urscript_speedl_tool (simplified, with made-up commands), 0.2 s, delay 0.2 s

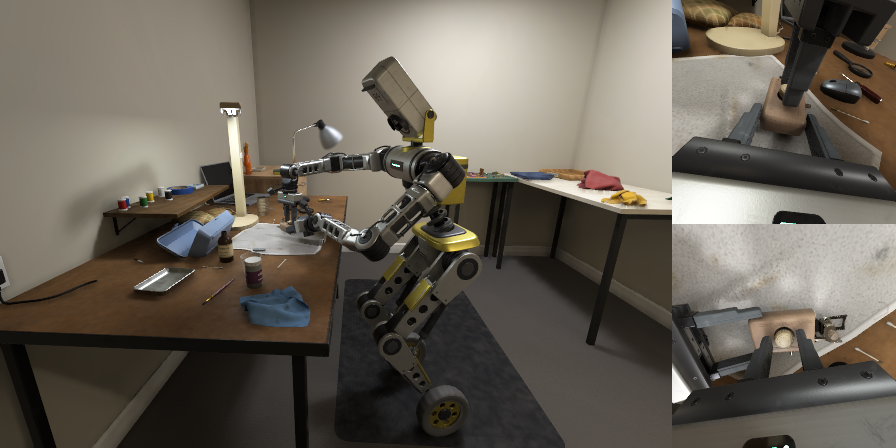R -195 369 1336, -1 100 -2, -73 1 69, 34. L -171 392 1304, -59 34 74, 78 0 62, 60. Base. Camera 424, 0 28 96, 100 0 0

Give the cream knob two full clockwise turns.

right: speedl(in_tool([-0.003, -0.002, 0.000, -0.01, 0.01, -1.17]), a=5)
right: rq_move(176)
left: speedl(in_tool([0.000, 0.000, 0.000, 0.00, 0.00, 0.00]), a=5)
left: rq_move(151)
set_base([0.000, 0.000, 0.00])
